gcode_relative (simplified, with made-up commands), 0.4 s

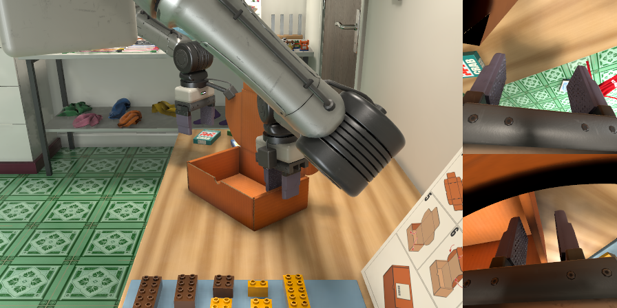R 367 -103 75, 1 -7 -100, 19 -98 7, 36. L 339 250 107, 0 0 -100, -90 -43 0, 76. Base. Camera -119 -817 510, 43 82 -39, 88 -47 -1

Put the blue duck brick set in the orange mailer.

T1 G91 G1 X7.3 Y-59.6 Z64.6 A3.1 B0.7 C21.4 S30.2
T2 G91 G1 X100.5 Y33.3 Z-0.2 A-0.1 B0.1 C-30.5 S76.1
